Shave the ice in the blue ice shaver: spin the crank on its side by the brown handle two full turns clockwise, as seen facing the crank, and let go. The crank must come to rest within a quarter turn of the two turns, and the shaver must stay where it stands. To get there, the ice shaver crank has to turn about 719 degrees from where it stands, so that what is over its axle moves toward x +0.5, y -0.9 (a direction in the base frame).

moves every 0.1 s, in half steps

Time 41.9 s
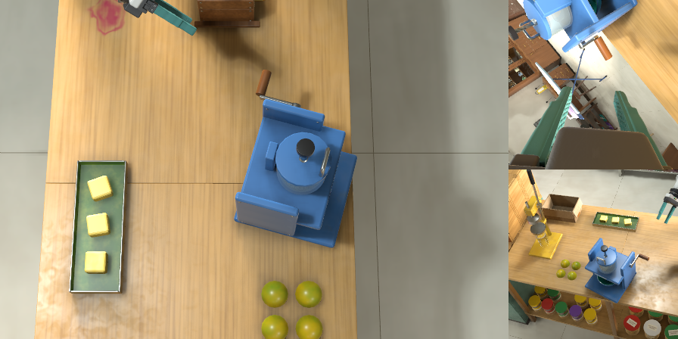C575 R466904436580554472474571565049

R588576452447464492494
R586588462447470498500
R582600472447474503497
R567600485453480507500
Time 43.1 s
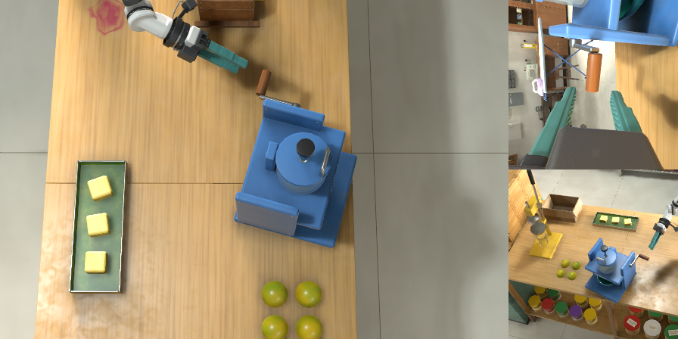C575 R490934428585543472458590512040

R519508494501486482497
R534514492502480473500
R546516492501476471500
R548524491499476472500
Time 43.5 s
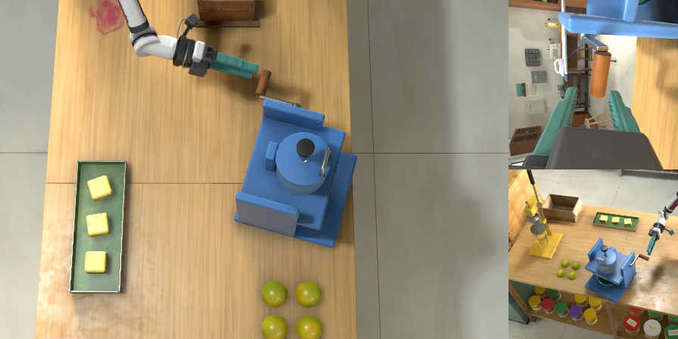C575 R498937426595527486473596507037

R544532490497478473500
R529544497498486479500
R512558508499492487500
R512570508499496492500
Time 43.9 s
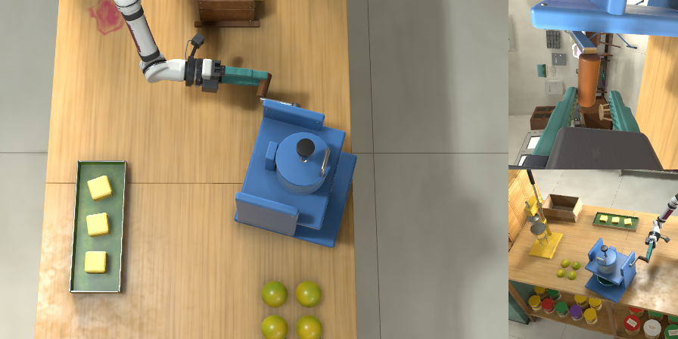C575 R504948426599514496486599504037

R525578503500496494500
R543572495500496496500
R559564491498496496500
R569548489498496496500
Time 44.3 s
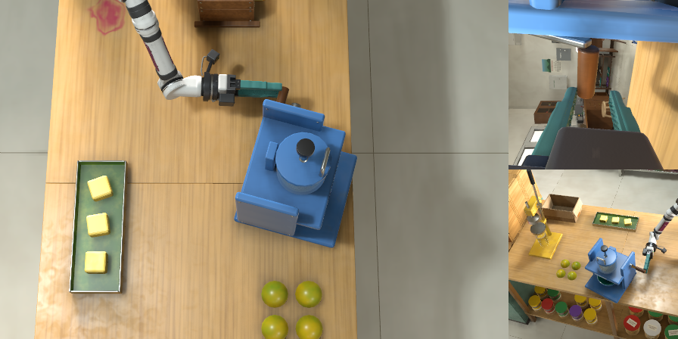C575 R514962424600510500490599503038

R574532486
R571512483500500500500
R563500485
R549492488
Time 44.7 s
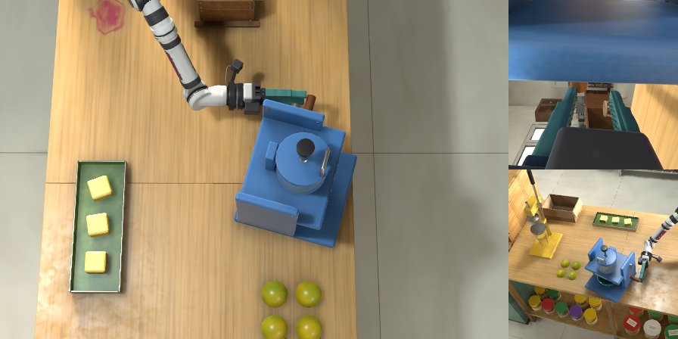C575 R528964421600509501491600503037

R537490491
R515488494500502506500
R489482494503504512500
R472466490504506520500
